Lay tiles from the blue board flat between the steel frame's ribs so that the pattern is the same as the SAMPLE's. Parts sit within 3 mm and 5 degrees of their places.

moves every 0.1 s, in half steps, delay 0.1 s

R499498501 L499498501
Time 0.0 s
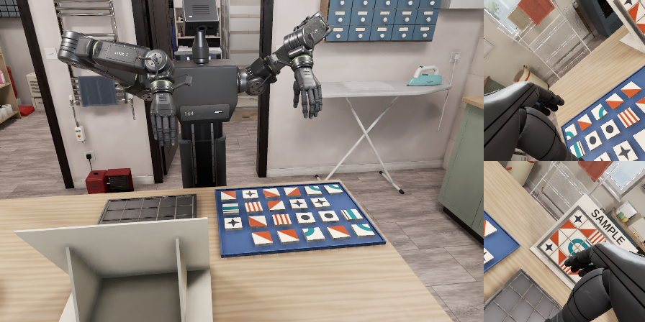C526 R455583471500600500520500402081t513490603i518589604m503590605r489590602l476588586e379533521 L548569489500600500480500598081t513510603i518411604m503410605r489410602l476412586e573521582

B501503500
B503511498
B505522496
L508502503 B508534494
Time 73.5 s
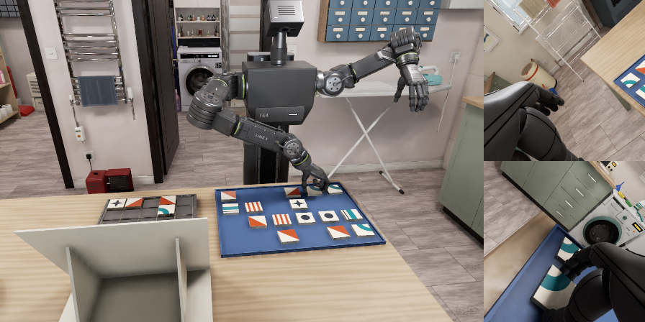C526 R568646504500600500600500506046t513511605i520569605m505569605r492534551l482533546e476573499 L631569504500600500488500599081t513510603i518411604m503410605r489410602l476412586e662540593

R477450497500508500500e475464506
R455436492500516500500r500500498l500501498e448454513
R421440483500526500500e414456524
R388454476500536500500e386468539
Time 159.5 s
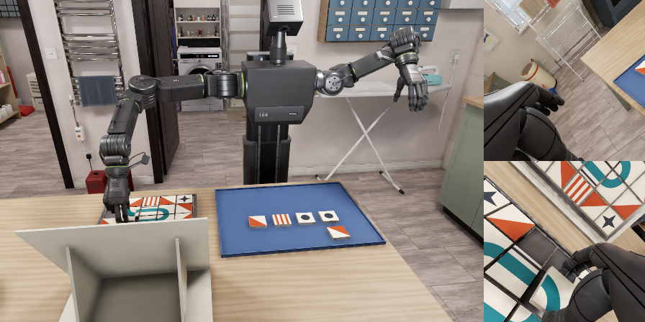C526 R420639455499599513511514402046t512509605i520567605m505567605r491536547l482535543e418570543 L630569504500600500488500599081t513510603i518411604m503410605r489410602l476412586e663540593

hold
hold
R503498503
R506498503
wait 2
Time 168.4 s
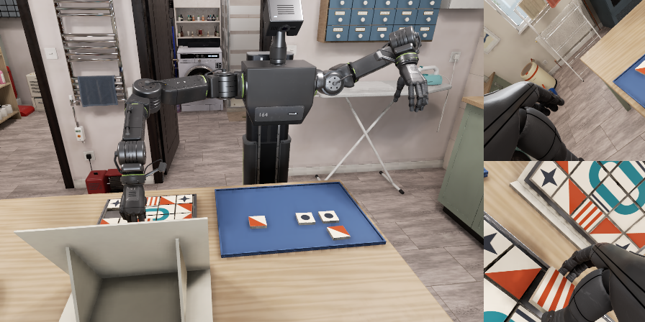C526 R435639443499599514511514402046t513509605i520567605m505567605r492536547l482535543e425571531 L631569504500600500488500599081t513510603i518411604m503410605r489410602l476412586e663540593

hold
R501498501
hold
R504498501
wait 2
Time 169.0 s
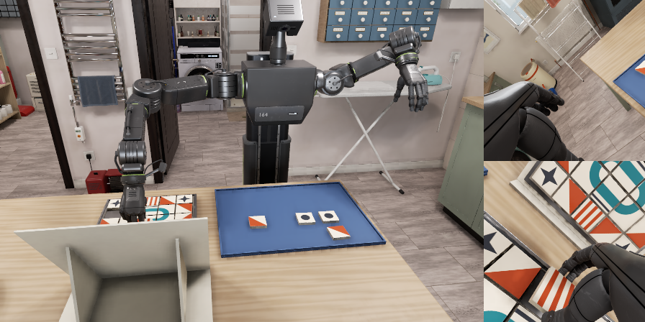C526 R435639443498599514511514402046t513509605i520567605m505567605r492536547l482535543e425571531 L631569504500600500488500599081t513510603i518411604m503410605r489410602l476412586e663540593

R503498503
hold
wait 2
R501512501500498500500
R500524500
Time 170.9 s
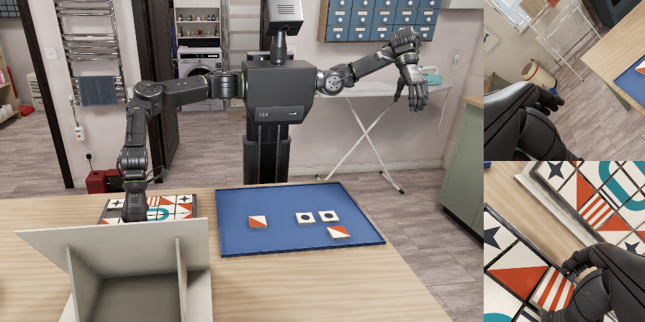C526 R436643443498599513512514402046t513509605i520567605m505567605r492536547l482535543e426572530 L631569504500600500488500599081t513510603i518411604m503410605r489410602l476412586e663540593

Ri500501500m500501500
Rt500499500i500502500m500502500
R499492501t500498500i500503500m500503500
R501482501t500497500i500503500m500503500
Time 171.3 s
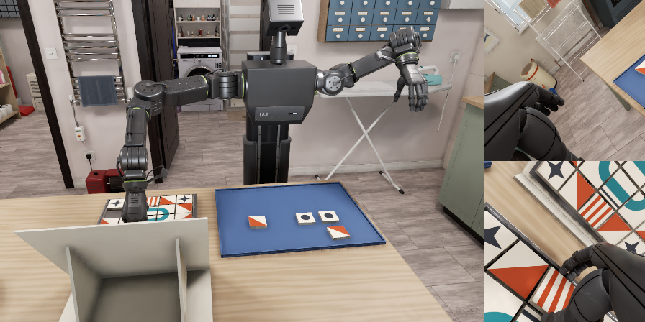C526 R436643443498599513512514402049t513506605i520568605m505568605r492536547l482535543e426572530 L631569504500600500488500599081t513510603i518411604m503410605r489410602l476412586e663540593

R521464501t500492500i500511500m500511500r500500502l500499503
R545450503499500499500t500494500i500510500r500499503e499476504
R582450505496498499500r500498506l500499505e501472499
R613460505493498499500i500502500r500499505e508474489
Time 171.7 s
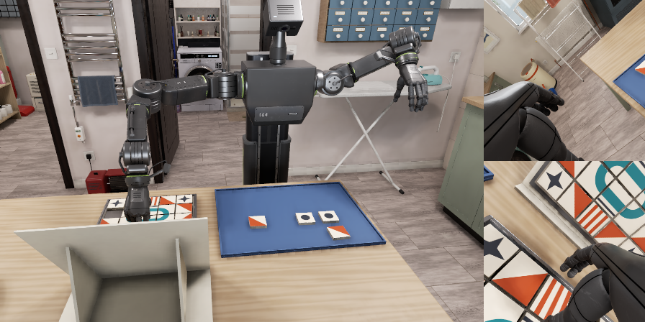C526 R439638443498599513512513402066t513500605i520578605m505578605r492535549l482534545e425571531 L630569504500600500488500599081t513510603i518411604m503410605r489410602l476412586e663540593

R640474507493498499500e518478476
R656484505493498499500r500500502l500500501
R663490506493498499500r500500502l500500501
R665494506492498497500r500500502l501499502
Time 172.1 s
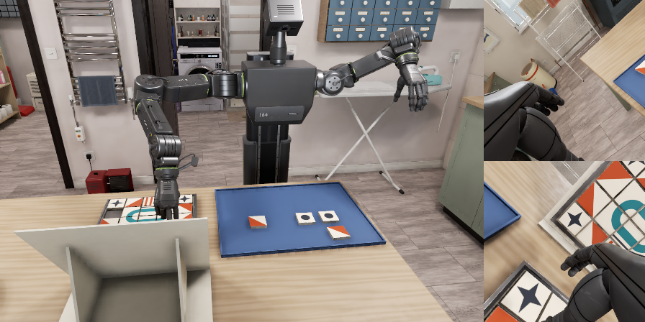C526 R461634443498600509513510401067t513499605i520579605m505579605r492534554l482534548e427567528 L631569504500600500488500599081t513510603i518411604m503410605r489410602l476412586e663540593

R667496508e556490440
R667496508494498497500e568488435
R667496508493498499500e580486430
R665498506
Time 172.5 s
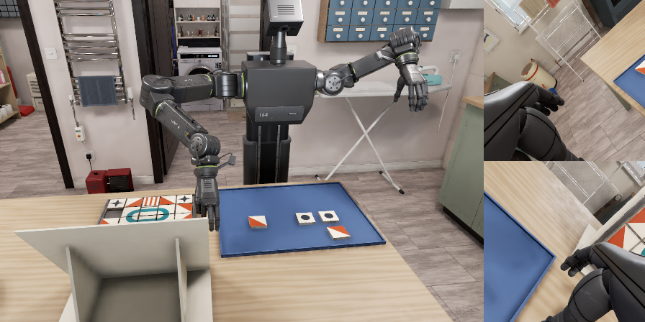C526 R492634444499600505514506401067t513499605i520579605m505579605r492534555l482533550e439564517 L631569504500600500488500599081t513510603i518411604m503410605r489410602l476412586e662540593

R665498506493498499500
R665498506
R665500506494498497500e614508439
R665500506e621506446
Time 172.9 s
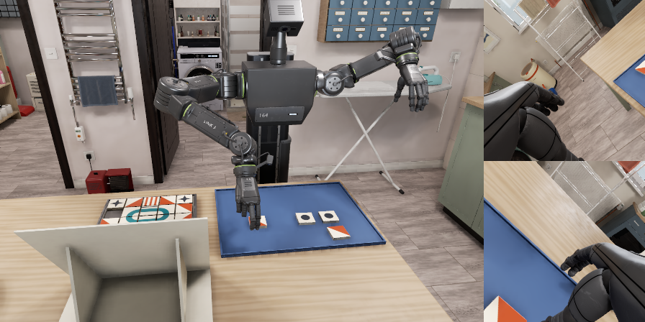C526 R519633445499600503515503401067t513499605i520579605m505579605r492534555l482533550e455564506 L631569504500600500488500599081t513510603i518411604m503410605r489410602l476412586e662540593

R665500506e633508451
R667500508496498499500e637510461
R665502506e646518470
R663506506e648522481
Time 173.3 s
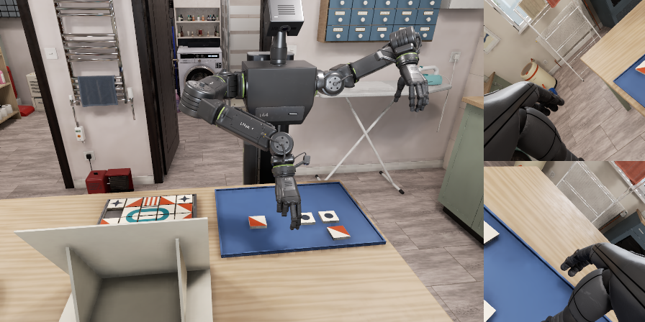C526 R542634445499600501515501401067t513499605i520579605m505579605r492534555l482533550e471565500 L631569504500600500488500599081t513510603i518411604m503410605r489410602l476412586e663540593

R651512506e639526494
R634518507
R605534505
R575544504
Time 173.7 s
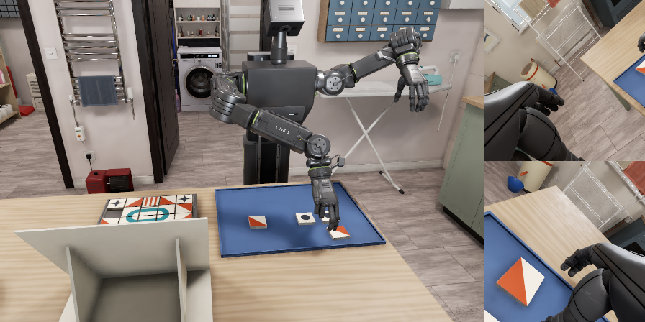C526 R567636446499600501516501401067t513499605i520579605m505579605r492534555l482533550e494569498 L631569504500600500488500599081t513510603i518411604m503410605r489410602l476412586e662540593

R541538501
hold
hold
R499500501499498499500
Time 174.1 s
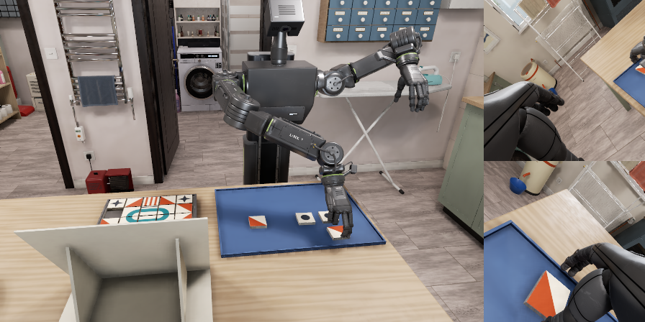C526 R574642446499600501516501401067t513499605i520579605m505579605r492534555l482533550e504575500 L631569504500600500488500599081t513510603i518411604m503410605r489410602l476412586e662540593

hold
hold
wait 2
R496498501
R494498500
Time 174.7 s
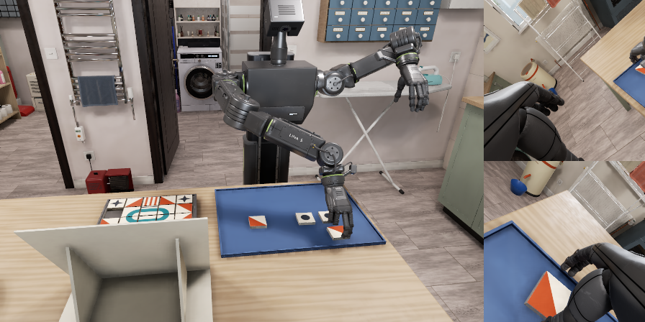C526 R574642446500600500517500401067t513499605i520579605m505579605r492534555l482533550e504575500 L631569504500600500488500599081t513510603i518411604m503410605r489410602l476412586e662540593

hold
hold
R496498501
hold
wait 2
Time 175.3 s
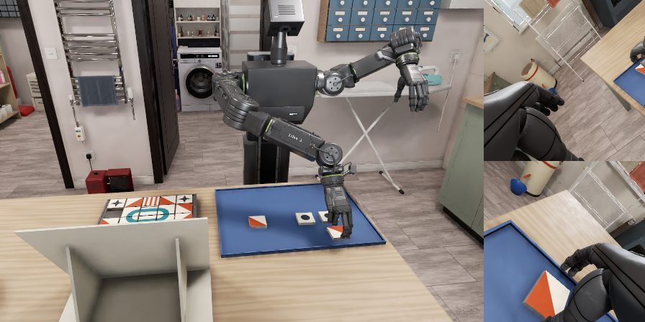C526 R574642446500600500517500401067t513499605i520579605m505579605r492534555l482533550e503575499 L631569504500600500488500599081t513510603i518411604m503410605r489410602l476412586e662540593

R497512503t500504500i500495500m500494500
R499526501500502500500t500510500i500489500m500489500
R499530501t500511500i500489500m500488500
R499524501t500509500i500496500m500495500
Rt500503500i500497500m500496500
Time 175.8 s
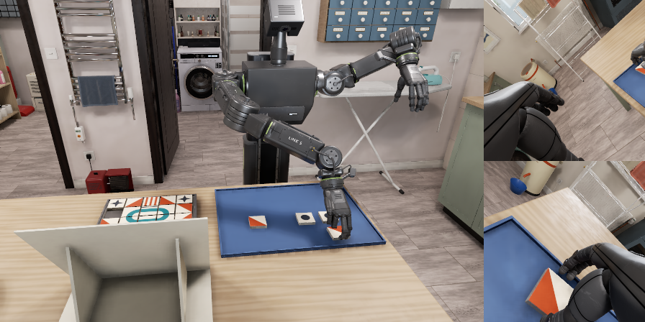C526 R574645446500600500516500401051t513507605i520570605m505570605r492534555l482533550e504577500 L631569504500600500488500599081t513510603i518411604m503410605r489410602l476412586e662540593

Rt500501500m500499500
Rt500505500i499496500m500496500r500500499l500500499
Rt501510499i499494499m500494499r500500497l500500498
Rt501511499
R497498503t501512499i500493500m500493499l501500498
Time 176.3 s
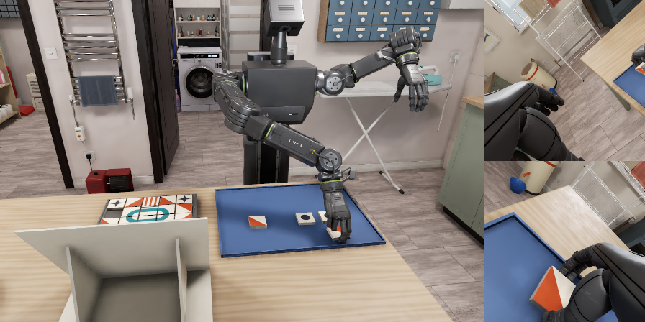C526 R574646446500600500516500401046t513509605i520568605m505568605r492534553l482533548e505578500 L631569504500600500488500599081t513510603i518411604m503410605r489410602l476412586e662540593

R497486503t500512499i500493500m500493499r500500498l501500498
R494472503r500500498
R477450500r500500498l500500498e475462494
R453436502
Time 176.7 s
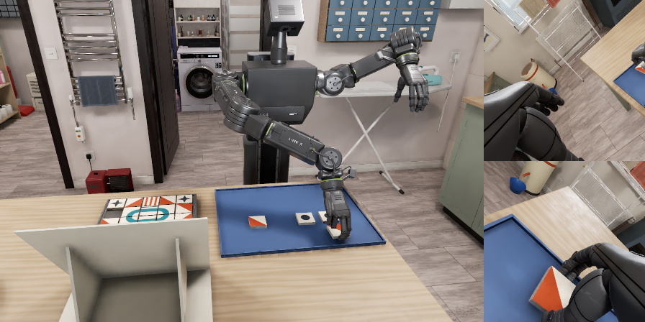C526 R574644446500600500516500401046t513509605i520567606m506567605r492534551l483533546e504577500 L631569504500600500488500599081t513510603i518411604m503410605r489410602l476412586e662540593

R417438499t501513499r499500498l500500498
R385452499
R357468499e371466499
R342480498503502500500r500501498l500501499e360472510
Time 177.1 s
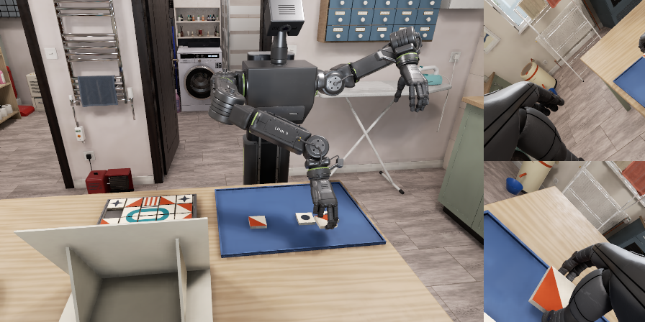C526 R558635445500600500516500401046t513509605i520567606m506567605r491534549l482533544e487568498 L631569504500600500488500599081t513510603i518411604m503410605r489410602l476412586e663540593

R333488498e357476522
R330492498e363484530
R329494499e369488539
R329498499504502501500e373492549
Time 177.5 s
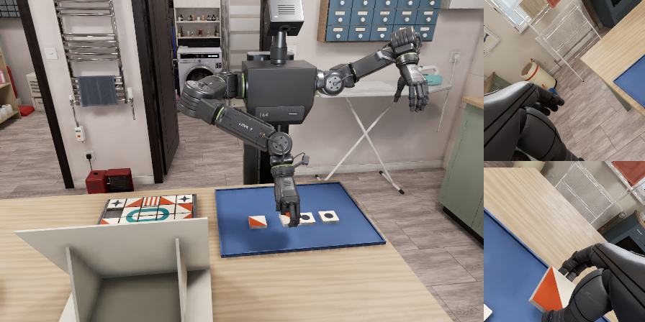C526 R535633444500600500515500401046t513509605i520567606m506567605r492535548l482534544e470565500 L631569504500600500488500599081t513510603i518411604m503410605r489410602l476412586e663540593

R329498499e381496554
R330500498506502500500e389498561
R330498498e396502565
R332498496504502501500e410500565
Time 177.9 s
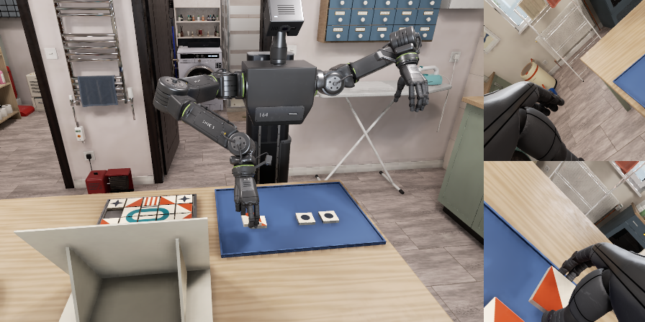C526 R508633444500600502514502401046t513509605i520567606m506567605r492535548l482534544e449564509 L631569504500600500488500599081t513510603i518411604m503410605r489410602l476412586e663540593

R332498499504502501500
R333500498506502503500
R333498498507502501500
R333500498
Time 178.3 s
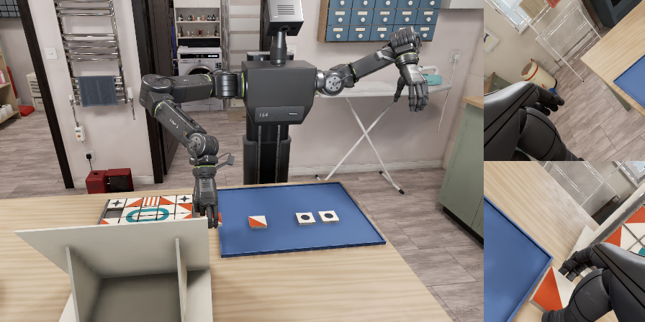C526 R481633443499600505513505401046t513509605i520567606m506567605r492535548l482534544e435565520 L631569504500600500488500599081t513510603i518411604m503410605r489410602l476412586e663540593

R333500498507502501500e456510552
R333500498507502501500e468508541
R333500498507502501500
R336502498507500501500
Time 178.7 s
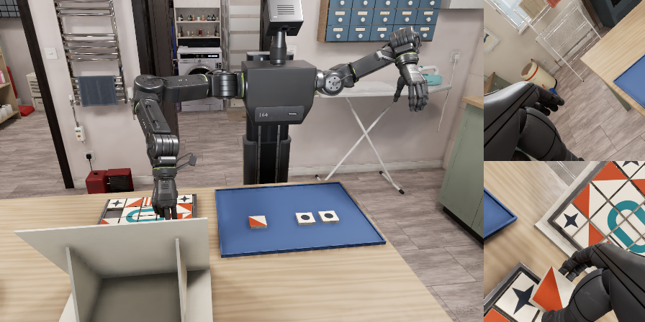C526 R454633442499600509512509401046t513509605i520567606m506567605r492535548l482534544e427567529 L631569504500600500488500599081t513510603i518411604m503410605r489410602l476412586e663540593

R347506498506500503500
R364510498506500503500
R394520499
R424528500
